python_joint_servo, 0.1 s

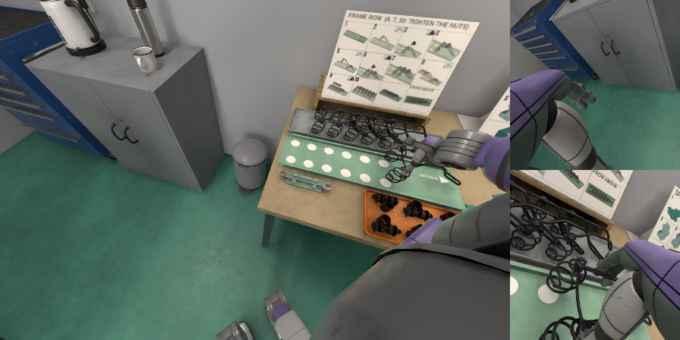R joints 111 123 -124 110 22 -49 98, 195 -648 93, 5 -12 -99, 32 -94 12, 83, tips 15 -2 124, 24 101 124, 6 92 126, -10 43 55. L joints 68 100 -57 129 63 -47 44, 403 368 223, 0 0 -100, -100 0 0, 96, tips 15 12 123, 24 -105 124, 6 -106 125, -10 -40 66. Torso joints 462. Base. Head -30 55. Camera 135 -36 558, 50 -29 -82, -50 -87 0
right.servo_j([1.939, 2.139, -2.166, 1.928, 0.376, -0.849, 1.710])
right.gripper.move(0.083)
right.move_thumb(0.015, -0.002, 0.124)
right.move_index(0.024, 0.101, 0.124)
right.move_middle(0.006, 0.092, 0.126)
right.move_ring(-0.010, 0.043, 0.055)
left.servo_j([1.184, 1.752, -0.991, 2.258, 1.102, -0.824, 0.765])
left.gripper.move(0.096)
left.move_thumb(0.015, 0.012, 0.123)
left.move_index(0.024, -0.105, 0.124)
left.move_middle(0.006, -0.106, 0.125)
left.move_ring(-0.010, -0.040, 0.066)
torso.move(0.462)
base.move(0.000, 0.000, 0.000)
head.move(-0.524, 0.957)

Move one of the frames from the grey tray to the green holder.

right.servo_j([1.935, 2.121, -2.176, 1.913, 0.404, -0.848, 1.711])
right.gripper.move(0.068)
right.move_thumb(0.017, 0.038, 0.121)
right.move_index(0.022, 0.074, 0.126)
right.move_middle(0.006, 0.082, 0.125)
